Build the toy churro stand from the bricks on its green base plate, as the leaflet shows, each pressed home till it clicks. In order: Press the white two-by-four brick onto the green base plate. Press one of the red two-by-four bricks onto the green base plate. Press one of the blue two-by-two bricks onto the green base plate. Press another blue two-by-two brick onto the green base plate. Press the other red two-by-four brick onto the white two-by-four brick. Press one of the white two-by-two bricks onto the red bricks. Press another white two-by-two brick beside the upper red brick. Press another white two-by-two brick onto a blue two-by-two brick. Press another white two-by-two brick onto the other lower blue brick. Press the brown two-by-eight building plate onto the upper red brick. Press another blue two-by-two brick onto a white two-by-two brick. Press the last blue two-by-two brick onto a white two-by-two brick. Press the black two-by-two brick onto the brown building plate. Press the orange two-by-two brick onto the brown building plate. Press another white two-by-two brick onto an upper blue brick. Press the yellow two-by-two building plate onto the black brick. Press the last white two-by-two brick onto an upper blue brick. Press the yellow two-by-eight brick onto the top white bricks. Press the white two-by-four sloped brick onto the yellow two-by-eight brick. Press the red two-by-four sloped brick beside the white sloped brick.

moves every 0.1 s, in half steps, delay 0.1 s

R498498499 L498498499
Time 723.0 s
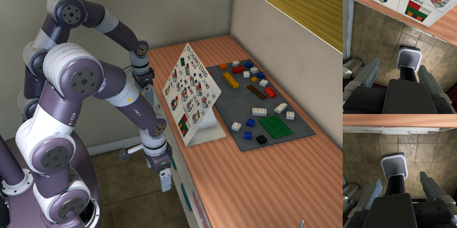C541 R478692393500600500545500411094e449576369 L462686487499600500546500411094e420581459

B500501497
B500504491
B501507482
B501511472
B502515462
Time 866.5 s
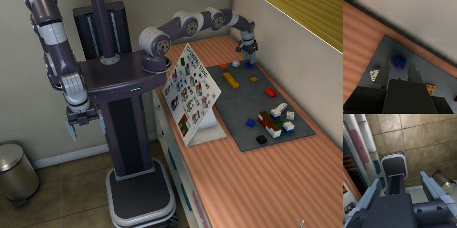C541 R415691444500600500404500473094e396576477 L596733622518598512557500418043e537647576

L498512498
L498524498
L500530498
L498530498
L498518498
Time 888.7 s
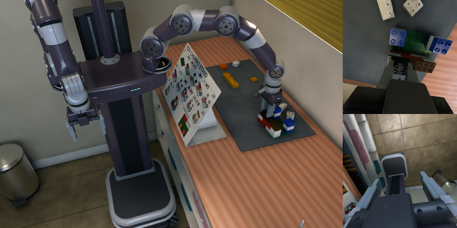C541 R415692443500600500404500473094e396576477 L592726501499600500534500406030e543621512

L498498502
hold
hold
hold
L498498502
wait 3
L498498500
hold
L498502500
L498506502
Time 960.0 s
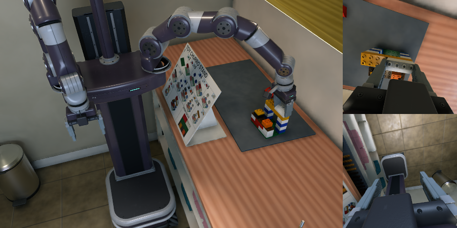C541 R415692443500600500404500473094e396576477 L606715493514599506534500406062e542619506

hold
hold
hold
hold
L496498502498498502510
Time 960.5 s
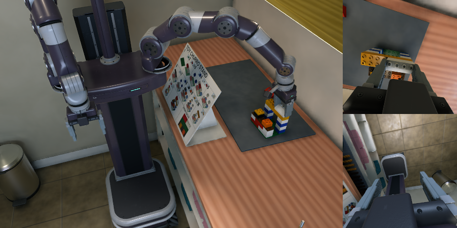C541 R415692443500600500404500473094e396576477 L606715493513599505534500406062e542619506

L496498500498498500506
hold
L498496500500500500500
hold
L498498502
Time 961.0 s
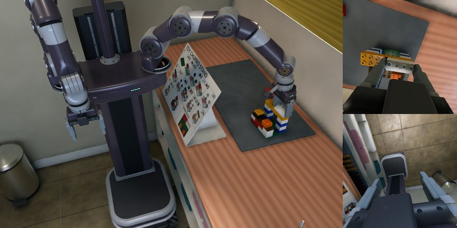C541 R415692443500600500404500473094e396576477 L605715493513599505535500406068e542619506

hold
hold
hold
L498472502
L498452504500502500500
L501456520500516500500
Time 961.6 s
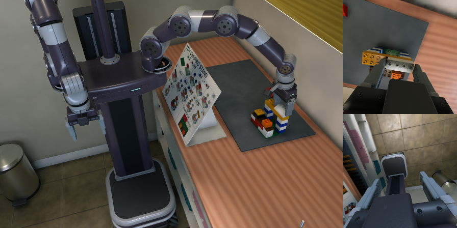C541 R415692443500600500404500473094e396576477 L606712493513599505535500406068e542618506

L500478540502530502500
L502490552502536504500
L500494554502538504500
L498496554504540502500
L496498554504540502500
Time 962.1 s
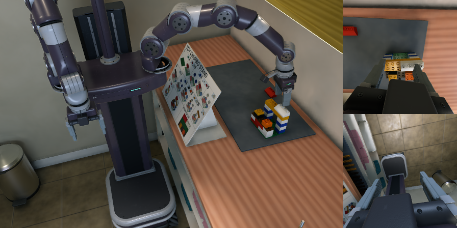C541 R415692444500600500404500473094e396576477 L606707503512599503507502400068e541613512

L498498554502540502500
L498502554502540504500
L500506554504540502500
L502512554504538502500
L502518554504538502500
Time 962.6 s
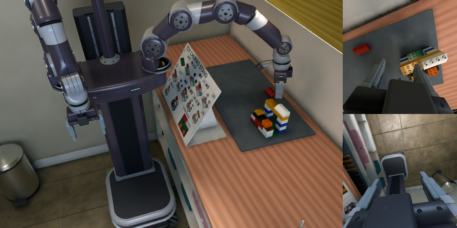C541 R415692443500600500404500473094e396576476 L606708517510599501471504404068e542613520

L502522554502540502500
L504528556502540502500
L506532556504540502500
L508536556504540502500
L508536556504540502500
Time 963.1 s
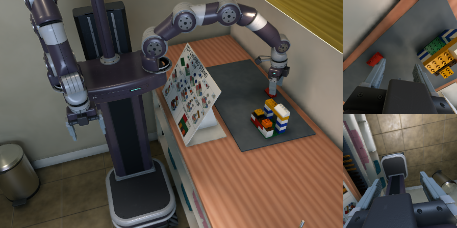C541 R415692444500600500404500473094e396576477 L608716531507600500439504421068e546619528

L506536556504538502500
L506534556504538502500
L506536556502540502500
L506536556502540502500
L508536554504538502500
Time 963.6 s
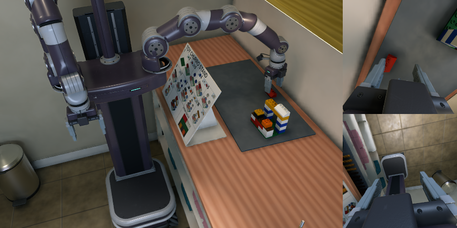C541 R415692444500600500404500473094e396576477 L610726546504600499415503448068e549630537

L506534552504538502500
L504526542502530500500
L503516530502520500500
L501508514502510500500
hold
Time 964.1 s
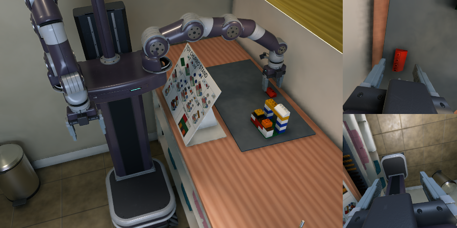C541 R415691444500600500404500473094e396576477 L612733557502600500404502472068e551642543

hold
hold
hold
L498496500500500500475
hold
L498498500
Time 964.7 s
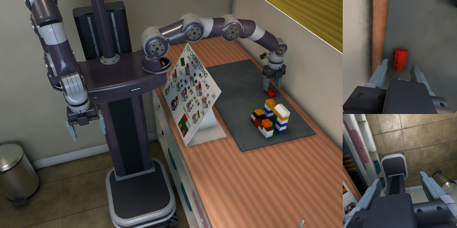C541 R415692444500600500404500473094e396576476 L612733557502600501404502472044e551642543

hold
L498500500
L498510500500498498500
L496526498
L496538498500498500500
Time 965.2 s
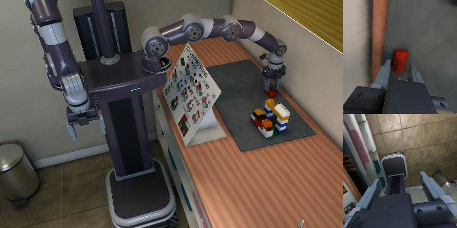C541 R415692444500600500404500473094e396576476 L612735557502600501404503472043e551643543

L498538500
L498524500
L498508500
hold
hold
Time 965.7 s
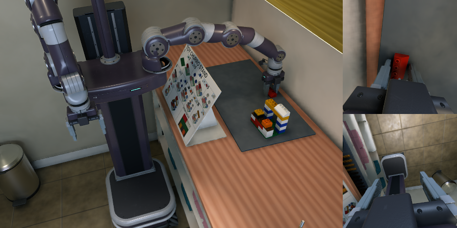C541 R415692444500600500404500473094e396576477 L612742557502600501404502471043e551650543

hold
hold
L498498500500500500460
L498498500500500500460
L498496500500500500462
hold
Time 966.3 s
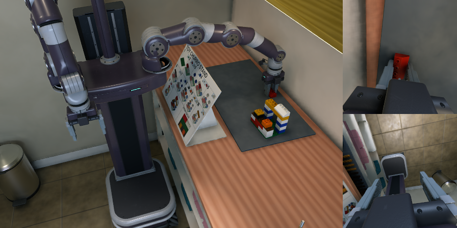C541 R415692444500600500404500473094e396576476 L612742557502600501404502471031e551650543

hold
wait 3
L498474500
L496446496
L491426478
L482424457
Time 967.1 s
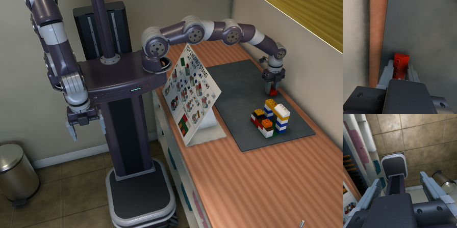C541 R415692444500600500404500473094e396576476 L612737556503600501404503471031e551645543

Re500500502 L477424437500498502500e493410466
L475428425
L475432421498496502500
L473436419
L471442415498498504500
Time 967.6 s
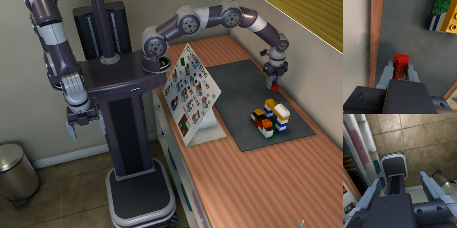C541 R415692444500600500404500473094e396576477 L607719541503600501405503469031e548623534

L468452411498498504500
L470474407498496504500
L470496407
L475510425
L482514451500498500500
